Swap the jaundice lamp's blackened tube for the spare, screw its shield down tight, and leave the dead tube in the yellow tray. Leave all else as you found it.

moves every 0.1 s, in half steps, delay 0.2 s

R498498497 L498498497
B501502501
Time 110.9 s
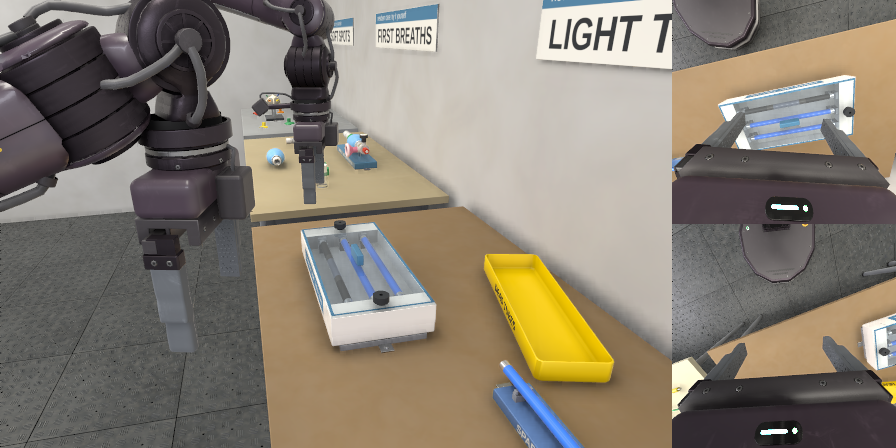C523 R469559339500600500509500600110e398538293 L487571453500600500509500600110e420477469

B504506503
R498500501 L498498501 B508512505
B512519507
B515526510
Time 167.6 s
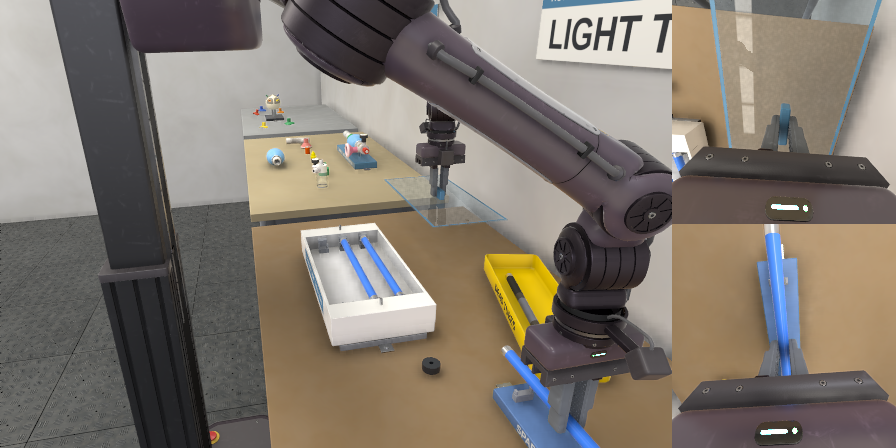C523 R562610353500600500402500480014e501499346 L561600530500600500598500519012e496496546

R457462563
R446480579
R440490588
R437496591
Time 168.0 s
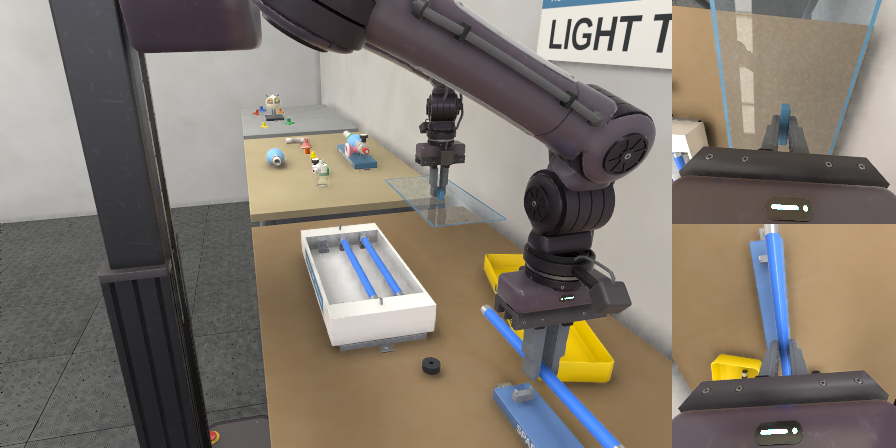C523 R555600364500600499402500480014e496493339 L561600530500600500598500519012e496496546

R437498591502500500500
R437498593
R437498593e509522516
R437498591
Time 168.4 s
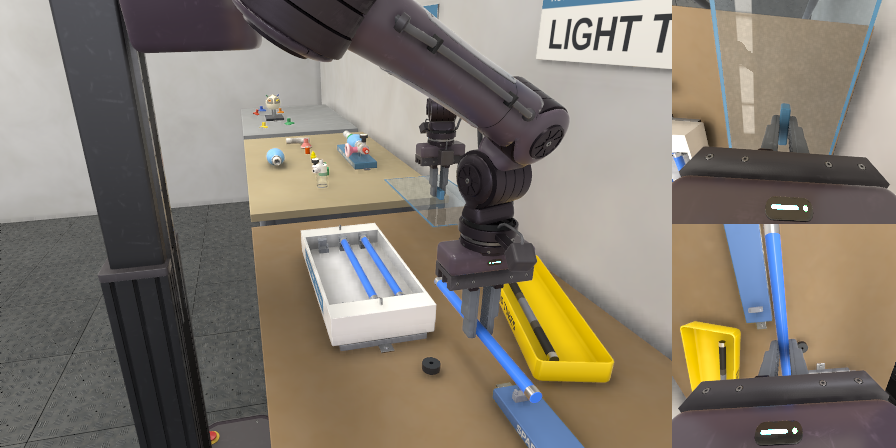C523 R542599384500600500402500481014e493494338 L561600530500600500598500519012e496496546

R437498591
R437498591
R437498591
R435498591
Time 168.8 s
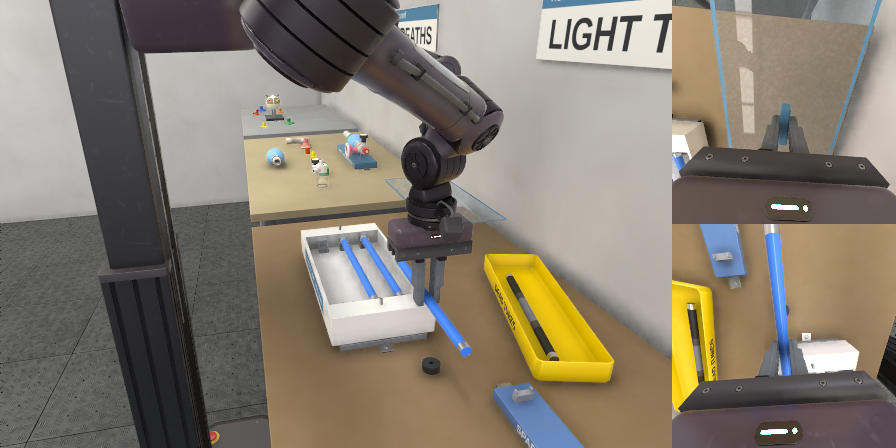C523 R528599404500600500402500480014e494500342 L561600530500600500598500519012e496496546

R437496591
R437496591
R437498591e519548571
R437498591e533534580
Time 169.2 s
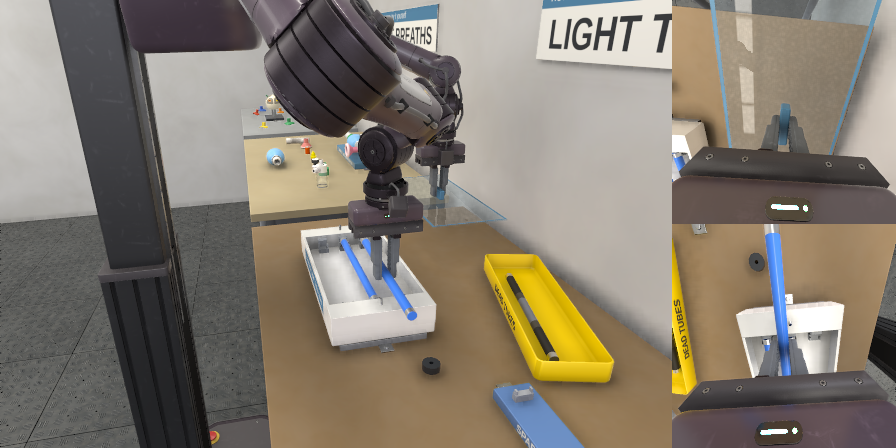C523 R515599424500600500402500480014e497510352 L561600531500600500598500519012e496496546

R439498590e548520587
R443502582e552508588
R451506570e545500582
R464514550e525502560
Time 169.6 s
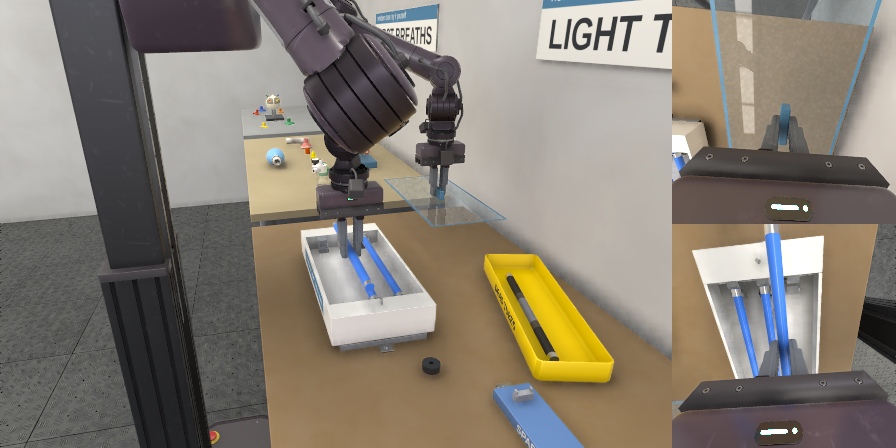C523 R501599445500600500402500480014e503518369 L561601531500600500598500519012e496496546

R476524530
R487528512
R496526501
R498518498
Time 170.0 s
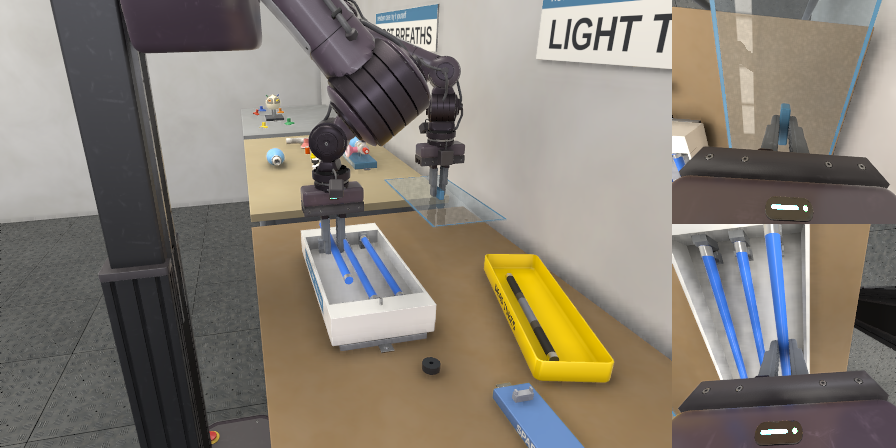C523 R495603455500600500402500480014e509520382 L561601531500600500598500519012e496496546

R498512498
R498504498500502500500
R498500500
hold
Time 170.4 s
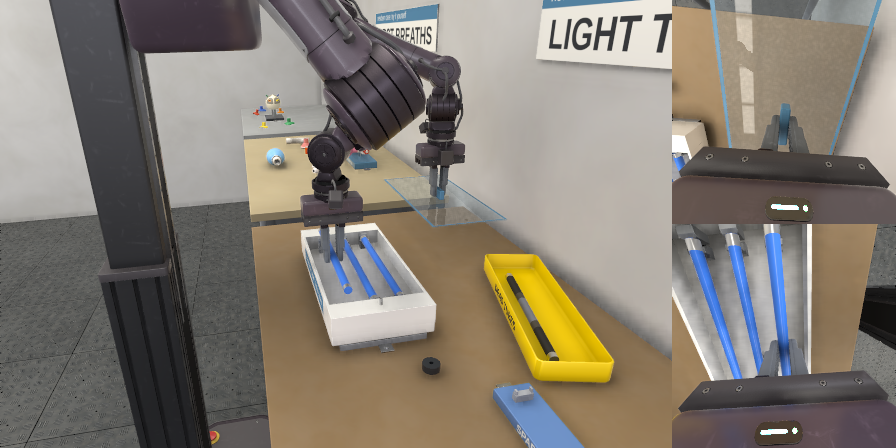C523 R495607455500600500402500481014e507521382 L561601531500600500598500519012e496496546

hold
R498498498
hold
R499500496
R501500496
hold
